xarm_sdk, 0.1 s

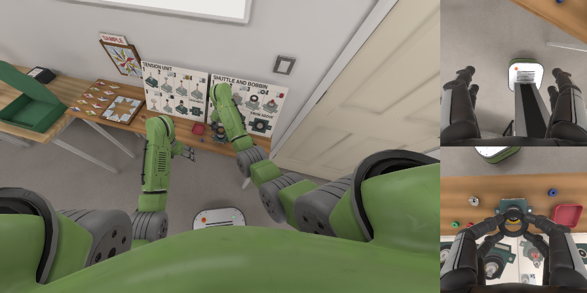R 574 -60 957, 0 0 -100, 37 93 0, 33, tips 19 -24 146, 18 26 146, -18 25 146, -18 -26 147. L 405 166 982, 0 0 -100, 0 -100 0, 126, tips 18 74 147, 18 -74 147, -18 -74 147, -18 74 147. Camera 97 -6 1644, 47 -5 -88, -10 -99 0
right.set_servo_cartesian([573.6, -59.9, 956.8, -179.8, -0.2, 158.1])
right.set_gripper_position(223)
right.move_thumb(18.6, -23.5, 145.8)
right.move_index(18.4, 25.6, 146.4)
right.move_middle(-18.4, 25.3, 146.3)
right.move_ring(-18.4, -26.4, 146.8)
left.set_servo_cartesian([404.9, 165.6, 982.1, 179.9, 0.1, 0.0])
left.set_gripper_position(850)
left.move_thumb(18.4, 74.0, 146.6)
left.move_index(18.4, -74.1, 146.5)
left.move_middle(-18.4, -74.1, 146.5)
left.move_ring(-18.4, 74.1, 146.5)

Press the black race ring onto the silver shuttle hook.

right.set_servo_cartesian([574.4, -60.5, 940.3, -179.8, -0.2, 158.1])
right.set_gripper_position(123)
right.move_thumb(18.3, -18.1, 144.8)
right.move_index(18.4, 16.7, 144.3)
right.move_middle(-18.4, 15.5, 143.4)
right.move_ring(-18.4, -15.8, 144.4)
left.set_servo_cartesian([405.0, 165.5, 982.1, 180.0, 0.0, 0.0])
